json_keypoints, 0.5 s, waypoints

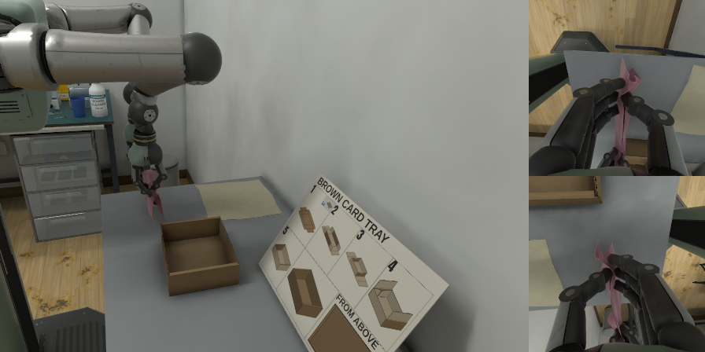R 334 -42 124, -2 0 -100, -100 4 2, 0, tips 0 -15 144, 23 -4 145, 0 3 148, -23 -2 146. L 336 132 125, -2 0 -100, 100 -5 -2, 0, tips 0 15 145, 23 2 145, 0 -3 147, -23 3 146. Base. Camera 228 -1029 670, 39 80 -45, 91 -40 8
{"right": {"points": [336.2, -42.6, 244.4, 344.0, -42.6, 124.2, 323.6, -41.8, 124.7], "thumb": [0.0, -15.2, 144.5], "index": [23.0, -3.6, 145.0], "middle": [0.0, 2.9, 147.6], "ring": [-23.0, -1.8, 145.9]}, "left": {"points": [338.6, 132.2, 244.5, 346.2, 131.5, 124.3, 326.2, 132.4, 124.7], "thumb": [0.0, 15.0, 144.8], "index": [23.0, 2.5, 145.0], "middle": [0.0, -2.6, 147.4], "ring": [-23.0, 2.8, 145.6]}, "base": [0.0, 0.0, 0.000]}

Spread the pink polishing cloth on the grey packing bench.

{"right": {"points": [366.1, -43.1, 222.6, 368.5, -42.7, 102.2, 348.6, -42.0, 103.4], "thumb": [0.0, -8.8, 142.1], "index": [23.0, -4.3, 144.6], "middle": [0.0, -3.2, 144.3], "ring": [-23.0, -4.1, 144.8]}, "left": {"points": [368.6, 130.0, 222.7, 371.1, 130.0, 102.3, 351.1, 130.9, 103.6], "thumb": [0.0, 7.8, 142.0], "index": [23.0, 2.0, 145.4], "middle": [0.0, 4.2, 144.6], "ring": [-23.0, 3.7, 145.4]}}
